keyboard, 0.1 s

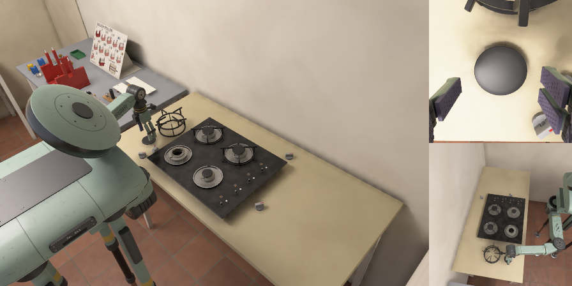R -441 1094 1339, -1 100 0, 70 0 -72, 87. Base. Camera 1972, -5 66 75, 100 8 0

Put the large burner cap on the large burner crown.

> f7 w1
